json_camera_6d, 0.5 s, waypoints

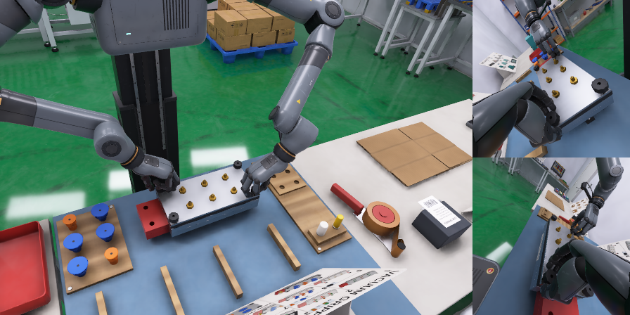R -221 83 942, -9 73 68, 98 -6 20, 32, tips 17 22 124, 26 71 125, 6 70 125, -13 40 66. L 60 91 969, -8 72 69, 88 -28 39, 32, tips 17 -22 123, 26 -71 125, 6 -71 125, -13 -40 66. Base. Camera 821, 9 -73 -68
{"right": {"position": [-0.221, 0.083, 0.942], "rotation": [-0.184, -0.684, 0.706, 0.979, -0.061, 0.197], "gripper": 0.032, "thumb": [0.017, 0.022, 0.124], "index": [0.026, 0.071, 0.125], "middle": [0.006, 0.070, 0.125], "ring": [-0.013, 0.040, 0.066]}, "left": {"position": [0.060, 0.091, 0.969], "rotation": [-0.476, -0.635, 0.608, 0.876, -0.279, 0.394], "gripper": 0.032, "thumb": [0.017, -0.022, 0.123], "index": [0.026, -0.071, 0.125], "middle": [0.006, -0.071, 0.125], "ring": [-0.013, -0.040, 0.066]}, "base": [0.000, 0.000, 0.000]}

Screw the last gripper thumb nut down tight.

{"right": {"position": [-0.223, 0.083, 0.940], "rotation": [-0.769, -0.490, 0.409, 0.631, -0.486, 0.605], "gripper": 0.007, "thumb": [0.017, 0.029, 0.124], "index": [0.024, 0.061, 0.125], "middle": [0.006, 0.063, 0.125], "ring": [-0.013, 0.040, 0.066]}, "left": {"position": [0.055, 0.091, 0.968], "rotation": [-0.919, -0.323, 0.224, 0.383, -0.604, 0.699], "gripper": 0.018, "thumb": [0.017, -0.027, 0.123], "index": [0.025, -0.063, 0.125], "middle": [0.006, -0.062, 0.125], "ring": [-0.013, -0.040, 0.067]}, "base": [0.000, 0.000, 0.000]}
